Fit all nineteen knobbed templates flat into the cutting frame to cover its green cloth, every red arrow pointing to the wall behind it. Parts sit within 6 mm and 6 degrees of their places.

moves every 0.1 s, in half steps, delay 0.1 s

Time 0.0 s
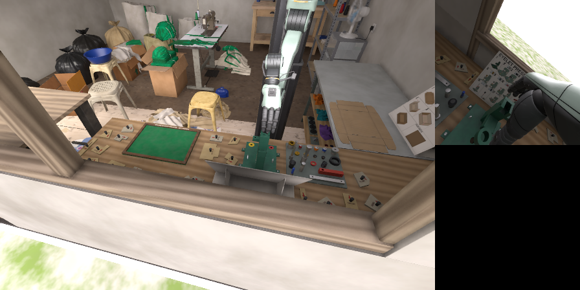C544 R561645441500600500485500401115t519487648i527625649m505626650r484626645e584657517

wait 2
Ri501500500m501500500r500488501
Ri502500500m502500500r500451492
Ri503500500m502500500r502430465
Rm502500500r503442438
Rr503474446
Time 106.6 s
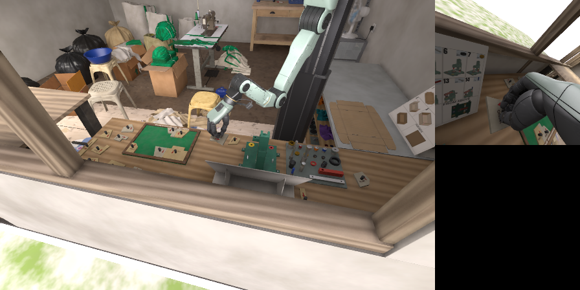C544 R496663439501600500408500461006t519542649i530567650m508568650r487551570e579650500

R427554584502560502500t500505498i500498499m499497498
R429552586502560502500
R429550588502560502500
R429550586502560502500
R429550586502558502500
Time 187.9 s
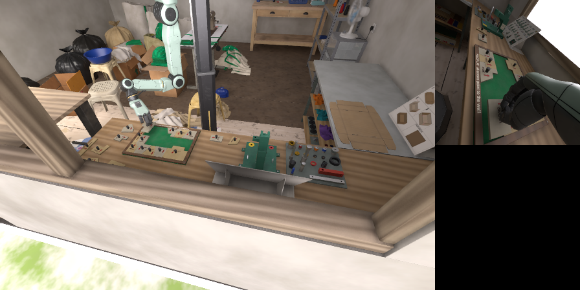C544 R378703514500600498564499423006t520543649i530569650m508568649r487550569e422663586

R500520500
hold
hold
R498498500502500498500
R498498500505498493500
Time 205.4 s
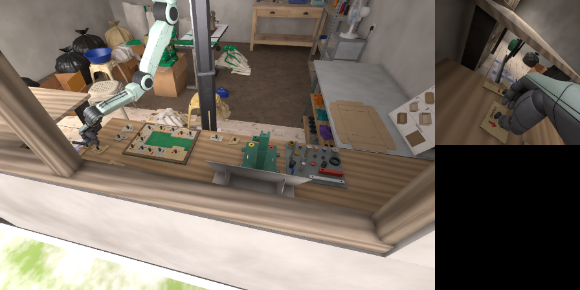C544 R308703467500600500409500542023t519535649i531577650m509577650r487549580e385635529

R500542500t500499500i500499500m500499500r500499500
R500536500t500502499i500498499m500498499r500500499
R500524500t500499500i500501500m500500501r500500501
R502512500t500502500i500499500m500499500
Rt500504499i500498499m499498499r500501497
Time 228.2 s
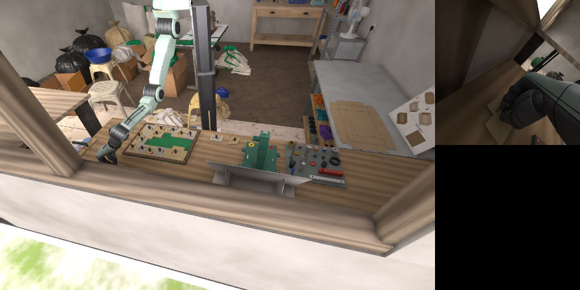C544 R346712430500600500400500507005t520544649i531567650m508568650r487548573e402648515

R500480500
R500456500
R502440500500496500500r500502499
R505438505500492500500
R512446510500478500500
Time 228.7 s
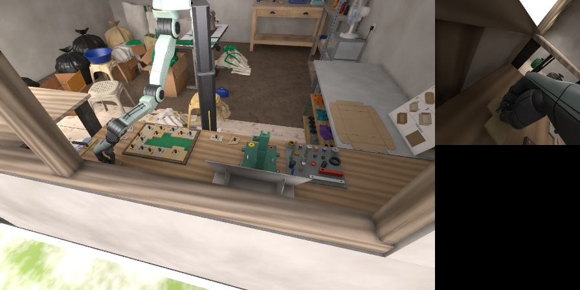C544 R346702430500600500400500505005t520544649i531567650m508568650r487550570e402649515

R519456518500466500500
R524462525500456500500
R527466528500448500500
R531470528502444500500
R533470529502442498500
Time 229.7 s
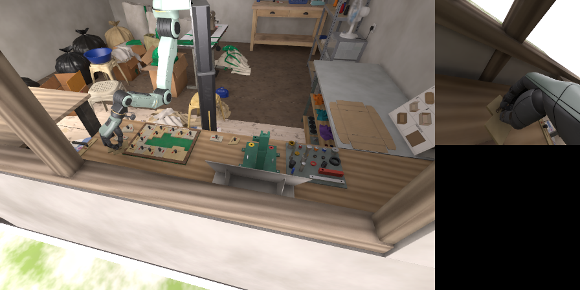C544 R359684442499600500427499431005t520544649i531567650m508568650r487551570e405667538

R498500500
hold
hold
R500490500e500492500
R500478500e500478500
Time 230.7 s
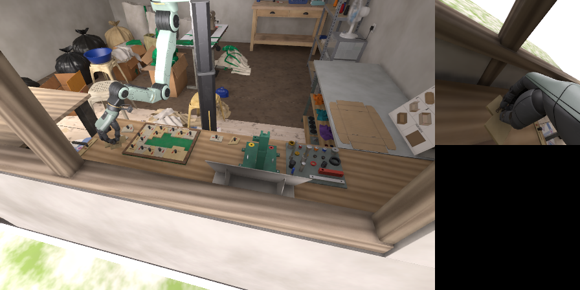C544 R359672442500600500427500431005t520544649i531567650m508568650r487551570e405658537

R500462502e500462502
R500460502e500460500
R500458500e500460500
R502460500e500460500
R502460500e500460500
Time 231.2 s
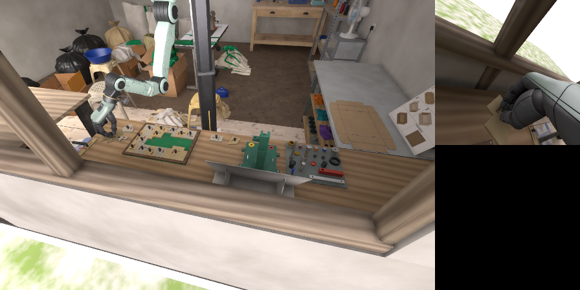C544 R359661442500600500427500431005t519544649i531567650m508568650r487551569e405647537

R500462500e500460500
R500460500e500460500
R500460500e500460500
R500460500e500460500
R500462502e500460502
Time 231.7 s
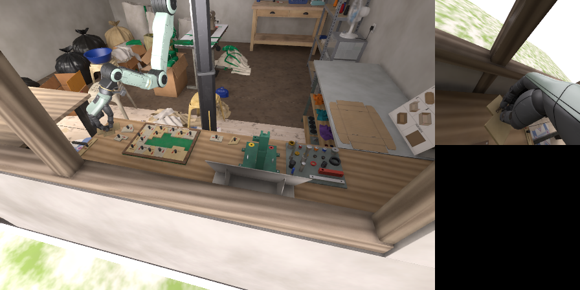C544 R359650442500600500427500431005t519544649i531567650m508568650r487551569e405636537

R500466502e501462504
R500478500e501468504
R500490500
hold
hold
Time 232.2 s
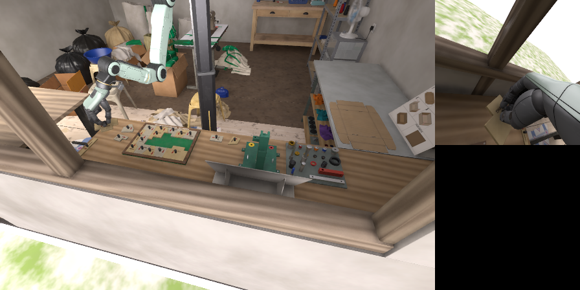C544 R359644442500600500427500431005t519544649i531567650m508568650r487551569e405627538

hold
hold
R505506507500488500500
R512518514500474500500i499496498
R520532524500460500500
R527540531500448500500
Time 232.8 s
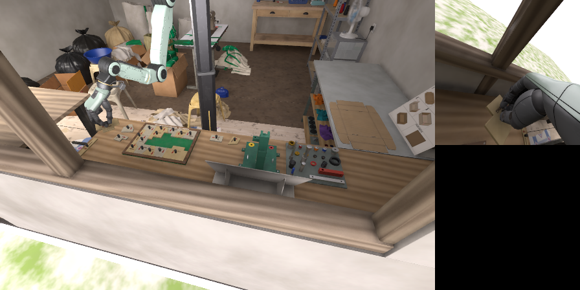C544 R360646444500600500434500424005t519544649i531567650m508568650r487551569e405629541

R530546538500438500500
R531550540498432498500
R531552540498432498500
R531552540500432498500
R531552540500430498500
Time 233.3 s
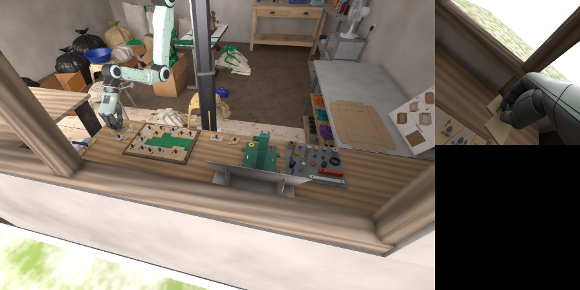C544 R369659454499600500487500401005t519544649i531567649m508568650r487551569e406635554

R531552538500430498500
R533552539500430498500
R533552541500430498500
R531550540500430500500
R531550538502430500500
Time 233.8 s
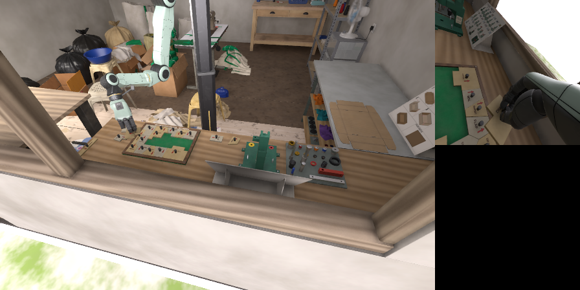C544 R378674465500600499552500414005t519544649i531567649m508568650r487551569e404636558

R531550538502430498500
R531550538502432498500
R533552539502430498500
R533550539502430498500
R528548536502438500500
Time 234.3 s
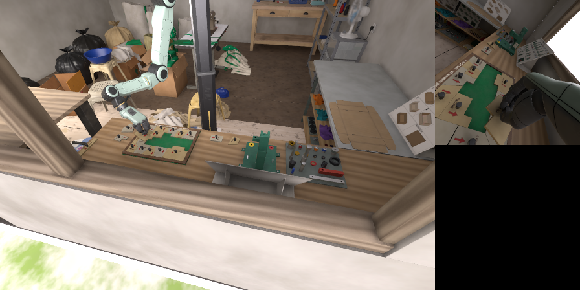C544 R386688475500600499594500465005t519544649i531567649m508568650r487551569e402634554

R525550531502446500500
R518552524502460500500
R512552512500476500500
R505546505500488500500
R502536502
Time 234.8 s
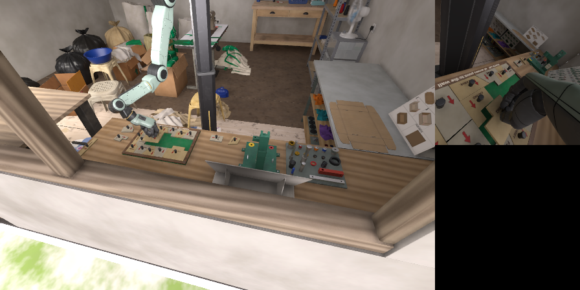C544 R392703483500600499600500509005t519544649i531567649m508568650r487551569e403632549

R500520502
hold
hold
hold
R501498496511504498500
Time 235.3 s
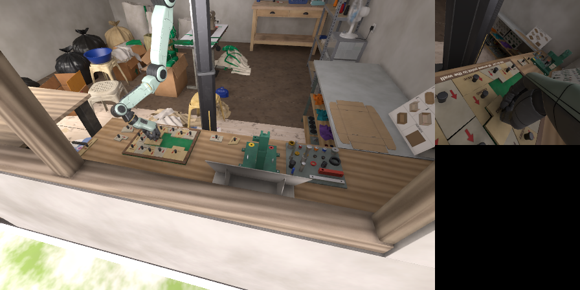C544 R392708483500600500599500510005t519544649i531567649m508568650r487551569e402632548

R501498494517508495500
R499502494513506496500
R500508498
R500506500
R500502500
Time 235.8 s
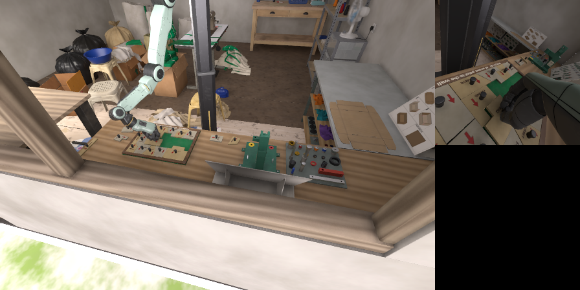C544 R393709482502600509600497507005t519544649i531567649m508568650r487551569e400629543

R498502498
hold
R500502498496500501500
R502502502493500503500
R503504505491500504500t500506498i499497499
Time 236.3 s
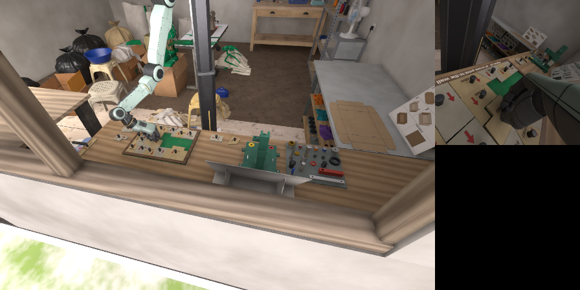C544 R392709482502600507600498507005t519544649i531567649m508568650r487551569e400629543

R501506504491500506500t500505499i499498500m500497499r500499501
Rr500499502
R496500501
R496502501m500496498r500500502
hold
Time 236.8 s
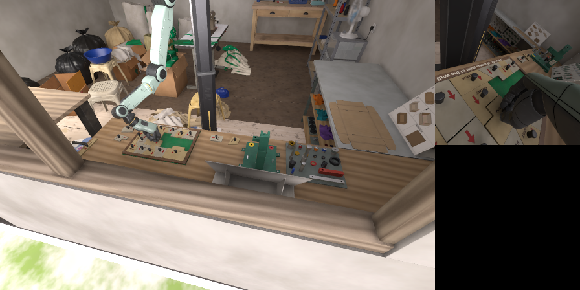C544 R392710482498600502600502507005t519543649i530567650m508568651r487550571e402631547

R500502500
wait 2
Rt500504499m500498499
Rt500501500i500499500m500499500
Rt500499500i500501500m500501500
hold
Rt500499500i500501500m500501500
Rt500499500i500501500m500502500
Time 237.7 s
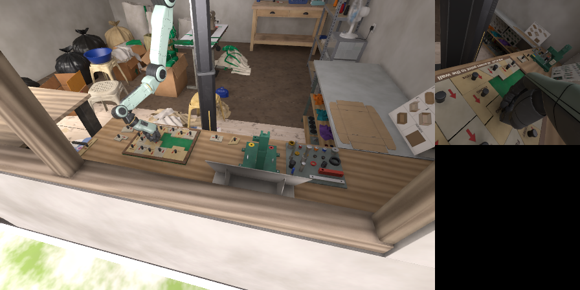C544 R392711482498600502600502507008t519542649i531569650m508569650r487550572e402631547

Rt500497500i500503500m500504500
Rt500495500i500505500m500506500r500499502
Rt500495499i500505499r500499505
Ri500502500m500501500r500499506
R500498500t500500499
R500480500496500497500t500498500i500503500m500504500r500500503
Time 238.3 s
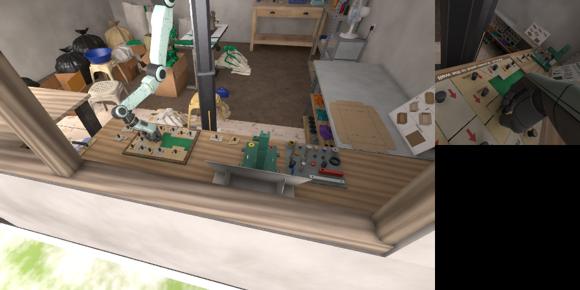C544 R392711482498600502600502507018t519537649i531574650m508574650r487549576e402631547

R498462502t500497501i500504500
R491454506498504498500
R481454515500512498500t500499500
R460456527500526500500
R437456541500540500500
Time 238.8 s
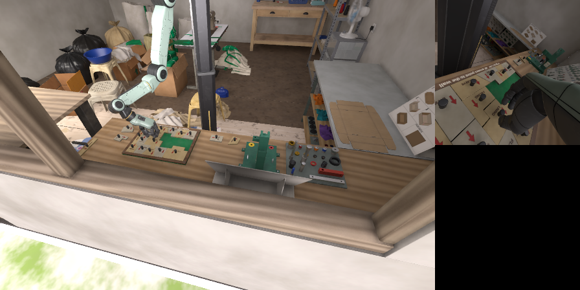C544 R390701484500600500600500502025t519534649i531578650m508578650r487549579e402633551

R419460554500550500500
R410462558500556500500
R407464560502560500500
R407464562502560500500
R407464562502560500500
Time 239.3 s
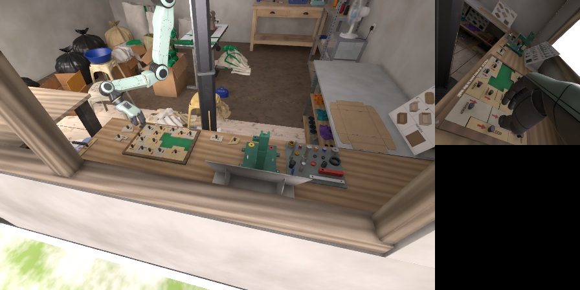C544 R368690498500600499590500456024t519535649i531578650m508578650r487549579e401637566

R407464560502560500500
R414466557502556500500
R423470551502548502500
R440476540502538502500
R456484528500528500500
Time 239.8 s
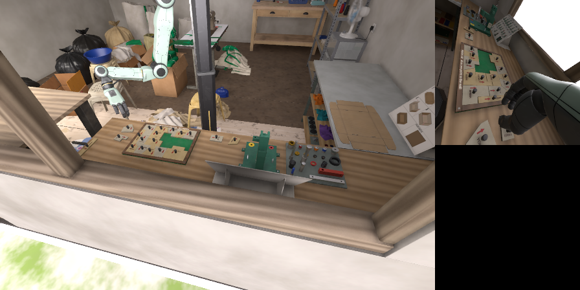C544 R345680513501600500555499417024t519534649i531578650m508578650r487549579e399638574

R477492514500514500500
R493496505502504502500
R500500500
hold
R500500500
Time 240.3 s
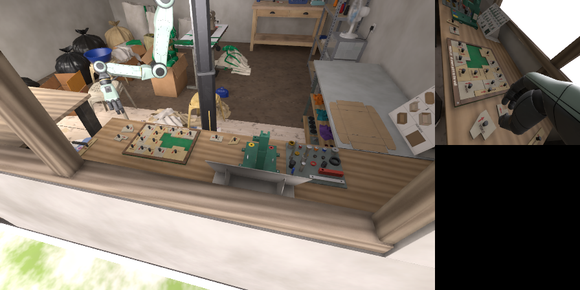C544 R339678517500600500544500410024t519534649i531578650m508578650r487549579e398638576

hold
R498504500
R500516500e500516500
R500532500e500534500
R500544500e500542500
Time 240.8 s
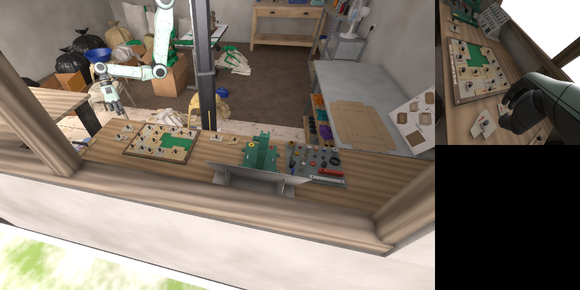C544 R339681517500600500544500410024t519534649i531578650m508578650r487549579e398639576

R500552500e502542500
R500548500e502542500
R500542500e500542500
R500540500e500542500
R500540500e500542500
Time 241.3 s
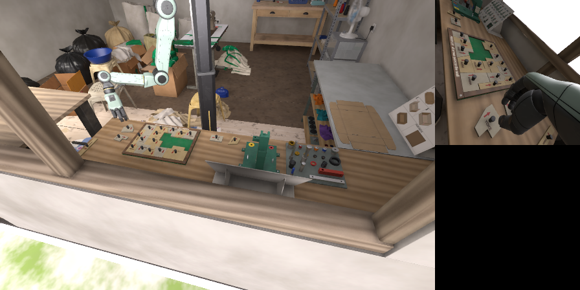C544 R338694517500600500544500410024t519534649i531578650m508578650r487549579e398651576

R500532500e500540500
R500516500e498528500
hold
hold
hold
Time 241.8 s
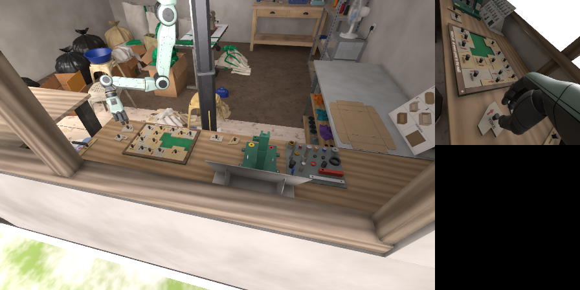C544 R338699517500600500544500410024t519534649i531578650m508578650r487549579e398659576

hold
R500506500
R500510500
R500508500
hold
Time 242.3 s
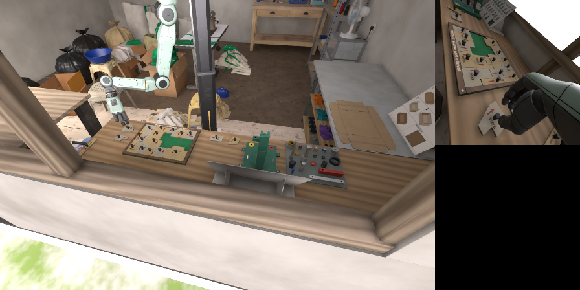C544 R338700517500600500544500410024t519534649i531578650m508578650r487549579e398659576

hold
hold
R500516502t501502500i500499500m500499500
R497534504t501505499i500497499m500497499r500500499
R497542504t500501500i500498500m500498500r500499501
R500542502t500502500m500499500r500499500
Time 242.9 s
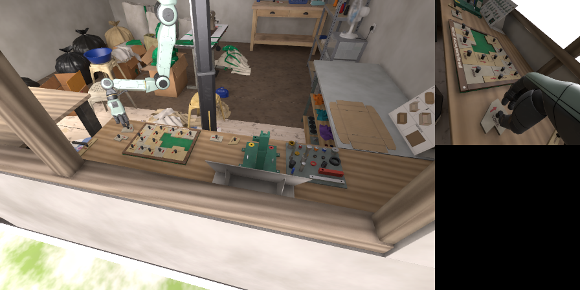C544 R338705518500600500544500410020t520537648i531576650m508576649r487549579e398659576

R500536500t500505499i500498499m500498499r500500498
R500524500t500499500i500499500m501500500r499500500
R500512500r500500501
Rt500497501i500501501m500501501
Ri500501500
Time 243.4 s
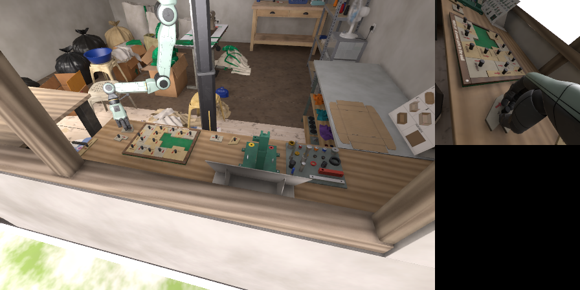C544 R338712518500600500544500410019t520537648i531575650m509576650r487548580e399659577

Rt500502500i500497500m500497500
Rt500505500i500495500m500495500
Ri500495500m500495500
Rt500504500i500494500m500495500
Rt500504500i500494500m500495500
R500502500t500505500i500499500m500494500
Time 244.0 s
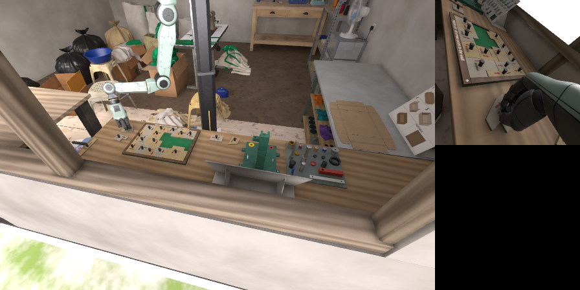C544 R338712518500600500544500410010t520541649i531570650m508570650r487548580e399659577

Rt500499500m500497500
Rt500504499i499496499m500498499r500500499
Rt500507497i499494498m500498497r500500496
Rm500498498
Rr500500496
Ri499496499r500500497
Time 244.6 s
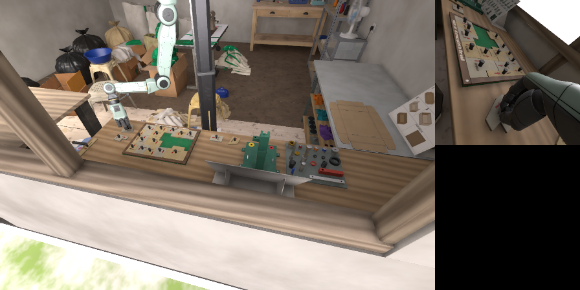C544 R338712518500600500544500410006t519542648i531567650m508568649r487548576e399659577

Rr500500497
Rr500500497
hold
R500490500r500501498
R500472500
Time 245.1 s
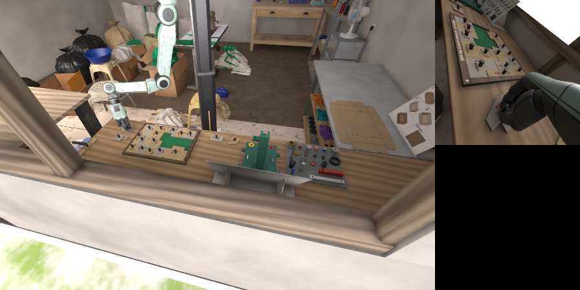C544 R338712518500600500544500410006t519542648i531567650m509568650r487548572e399659577

R500454498
R505442497t501506499r500502498
R520448490500502500500
R541464477500504498500
R565480465500506498500
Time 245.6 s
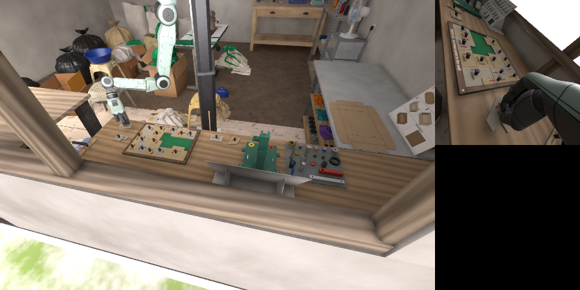C544 R340700517499600500543500410006t519542649i531567650m509568650r487551569e399659576

R588492453500508500500
R602498446500510500500
R604498444498508500500
R606500445498508500500
R606500443498508498500
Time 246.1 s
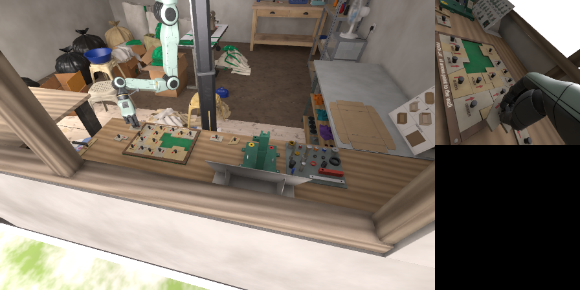C544 R364698504499600501536501407006t519543649i531567650m509568650r487551569e414662580

R606500443498508498500
R604500442498508500500
R604502444498508500500
R604500446496508497500
R597502449496508497500
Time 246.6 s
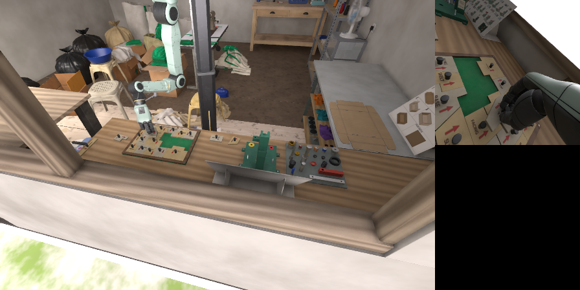C544 R393698488499600501529502404006t519543649i531567650m509568650r487551569e423663586

R584508453498508500500
R568518462498506500500
R545532476498504498500
R523540488
R509540496
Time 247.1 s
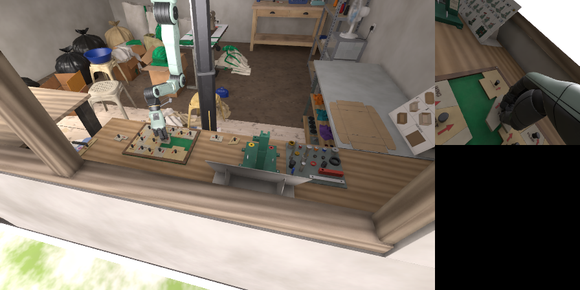C544 R414702477499600501523501403006t519543649i531567650m509568650r487551569e423663586

R502530498
hold
Rt502507498
R498500500
hold
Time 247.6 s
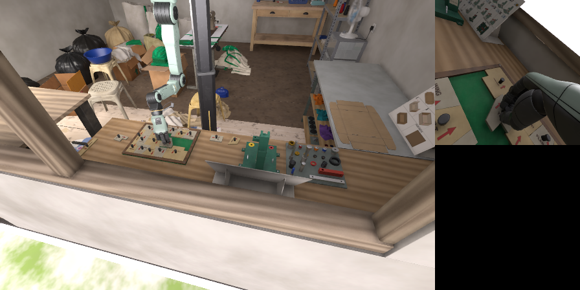C544 R415708476500600501523500403006t519543649i531567650m509568650r487551569e424663587

R500500500502502502500
R505498497507504507500
R505500497509504508500
R502504498
R500508498
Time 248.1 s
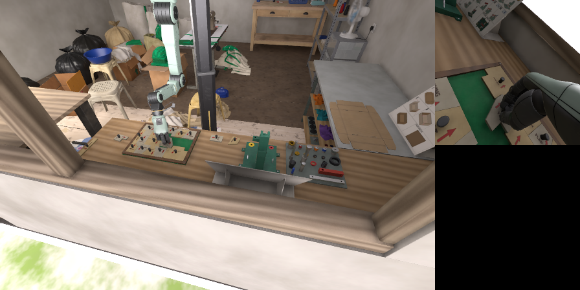C544 R415708476496600504520505402006t520543649i531567650m509568650r487551569e423663585

R500506498
R500502498
R503502496
R503502496
R498502498497500495500
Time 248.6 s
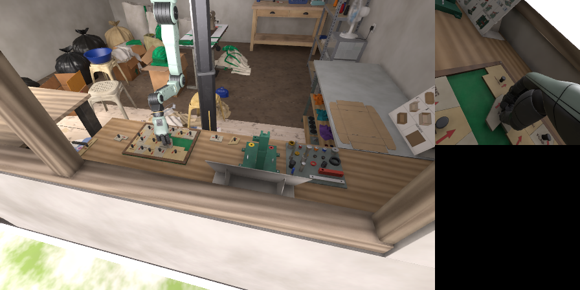C544 R416709475496600505520505402006t520543649i531567650m509568650r487551569e423663585

R498504502493500493500
R496506501491500492500
R496506501493500495500
R498504500
R500504500
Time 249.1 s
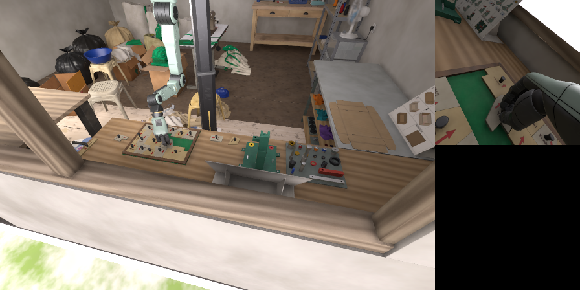C544 R415710476501600500520500402006t520542649i531567650m509567649r487551569e424663587

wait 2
Rt501506499i499497499m500499500
Rt500502500i500499500
Rt500499500i500501500m500500499
Rm500501500
Rt500499500i500501500m500501500
Rt500499500i500501500m500502500
Rt500497500i500503500m500503500
Rt500495500i500504500m500503500
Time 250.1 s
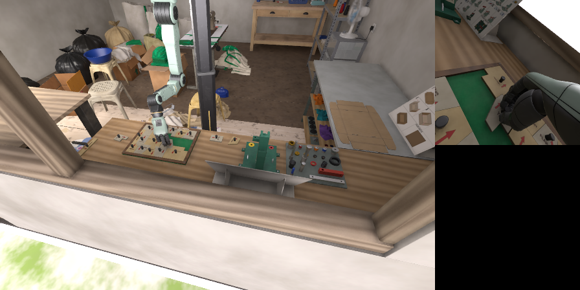C544 R415711476501600500520499402009t520541649i531569651m509569650r487551569e424663587

hold
Rt500496500i500501500m500501500
R500500500t500497500i500501500m500501500
R500482500t500494500i499506500m500505500r500498504
R502462500500500502500t500493500i499509499m500506500r500498507
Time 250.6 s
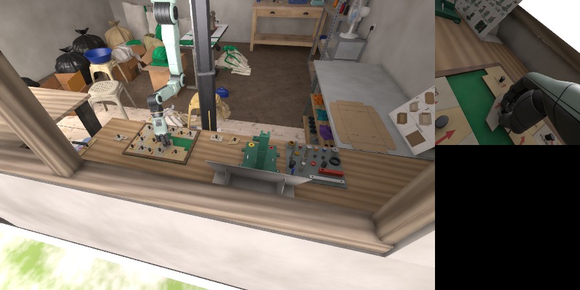C544 R415711476501600500520499402017t520536649i531572650m509572650r487551569e424663587

R511454496502494502500t500498500i500505499r500498508
R522458490502486502500t500502500i500501500r500499506
R548470481500474500500
R577484472500460500500r500500502
R599494470500448500500
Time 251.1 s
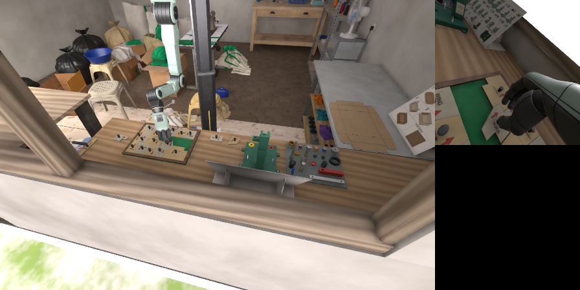C544 R421701473500600500531500405026t520533649i530579650m509578650r487548578e423663583

R615498471500442498500
R622500478500440498500
R623500484500440498500
R625500493500440498500
R626500499500442498500
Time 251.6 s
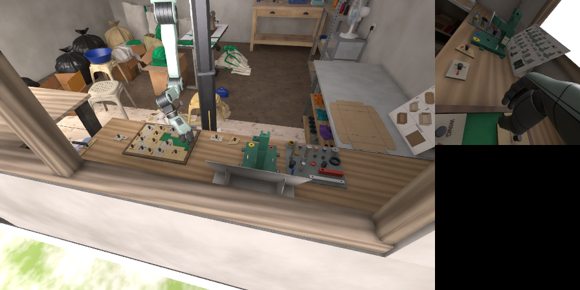C544 R452700467499600500576501435025t520534649i530578650m509578650r487548579e424661567

R625502507500442498500
R624502513501444496500
R625500519501444496500
R621500527500444498500
R620500533500446498500
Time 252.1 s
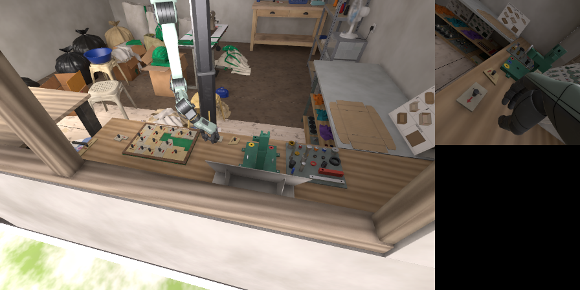C544 R487700469499600500599501484025t520534649i530578650m509578650r487548579e434656551

R617500538500448498500
R604500540500454498500
R586500539500462498500
R564500530500470498500
R543500520500480498500
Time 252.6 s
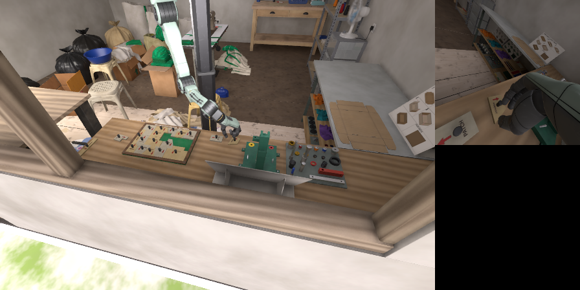C544 R517700479499600500595501530025t520534649i530578650m509578650r487548579e449648541

R522500512500490498500
hold
R500500500500500498500
hold
R500502500t500501500i500498500m500499500
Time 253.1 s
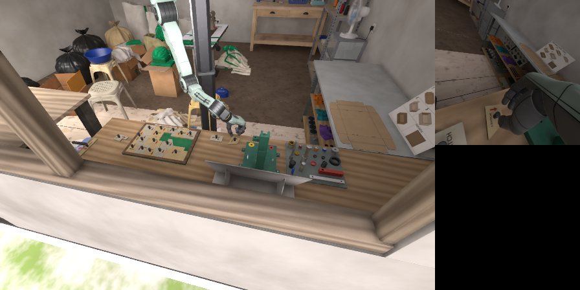C544 R522701482500600500592500539025t520534649i530578650m509578650r487548579e452646539

R500514500t500502500i500499500
R498530502t500506499i500497499m499497499r500500498
R498540502t500502500i500499500m500498500r500500501
R498544502t500502500i500498500m500499500r499500500
R498536500t500499500i501500500r500500501
